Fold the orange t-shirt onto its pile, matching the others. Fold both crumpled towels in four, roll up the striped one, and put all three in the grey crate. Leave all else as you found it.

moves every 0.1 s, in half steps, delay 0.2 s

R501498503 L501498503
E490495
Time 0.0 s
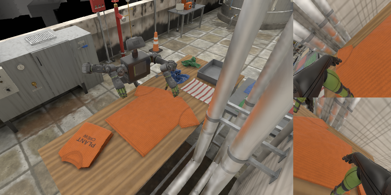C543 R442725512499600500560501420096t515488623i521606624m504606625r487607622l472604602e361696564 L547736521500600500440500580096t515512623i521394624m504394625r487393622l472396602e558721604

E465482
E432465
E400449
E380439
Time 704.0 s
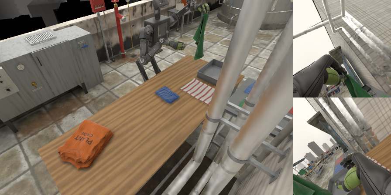C543 R589683649598514514516488402049t515515624i521579626m504579626r487579622l472581610e484735657 L641621683539545420481589540000t514461625i522450626m504447626r488453622l472451609e633632806

R509494517500510500500 L499496490500480500500
R510492518500510500500 L499496490500480500500
R510492518500510500500 L497496492500480500500e486470469
R509492520500510500500 L499498490500482500500e484470468
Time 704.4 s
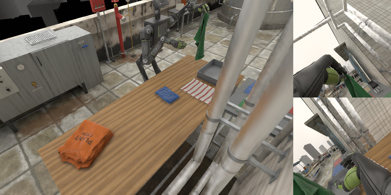C543 R591682653599515506508488401049t515515624i521579626m504579626r487579622l472581610e495738661 L642621680551545427474589537000t514461625i522450626m504447626r488453622l472451609e631625798

R509492520500510500500 L499498490501482499500
R511492520500510500500e537500508 L499498490501480499500
R511494520499510501500e534494500 L497498489499480499500
R511494520499510501500e535492499 L499498487500480500500
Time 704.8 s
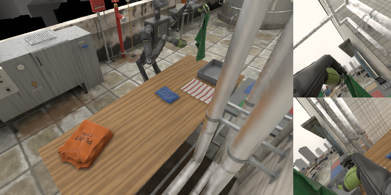C543 R594681656599515499500488401049t515515624i521579626m504579626r487579622l472581610e504739665 L643621678561545435469589533000t514461625i522450626m504447626r488453622l472451609e628619791

R511494520500508500500e535492501 L499498487500482500500
R511492520499508499500e535492501 L497496489500482500500
R513492521499510499500e535490501 L496498490500480500500
R510492518500508500500e533486499 L497496492499484499500
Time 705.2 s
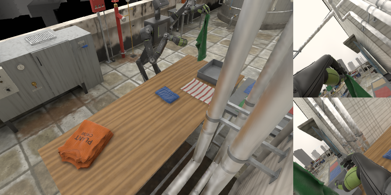C543 R597680660599515491493488401049t515515624i521579626m504579626r487579622l472581610e512737665 L644621676570545445465589529000t514461625i522450626m504447626r488453622l472451609e624615783

R504492513500506500500e523488494 L497498494499490499500
R501496507e511492494 L497498497500494500500
hold
hold
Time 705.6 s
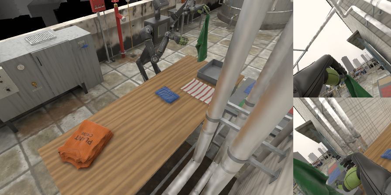C543 R599679663598515487488488401049t515515624i521579626m504579626r487579622l472581610e517735664 L644621674575545451463589525000t514461625i522450626m504447626r488453622l472451609e622613777

hold
hold
hold
R497500500 L497496500
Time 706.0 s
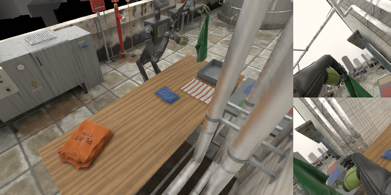C543 R599679663598515487489488401049t515515624i521579626m504579626r487579622l472581610e517735664 L644621674575545451463589525000t514461625i522450626m504447626r488453622l472451609e621613777

R496500499
hold
hold
hold
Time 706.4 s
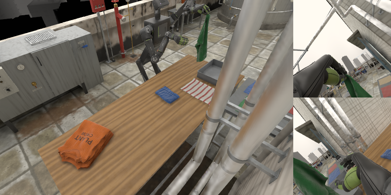C543 R598679662598515487489488401049t515515624i521579626m504579626r487579622l472581610e517735664 L644621674575545451463589525000t514461625i522450626m504447626r488453622l472451609e621613777

hold
hold
hold
hold
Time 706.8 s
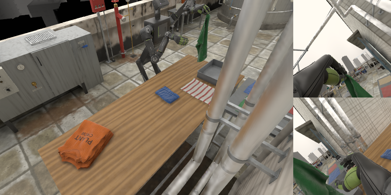C543 R598679662598515487489488401049t515515624i521579626m504579626r487579622l472581610e517735664 L644621674575545451463589525000t514461625i522450626m504447626r488453622l472451609e621613777

hold
hold
hold
hold
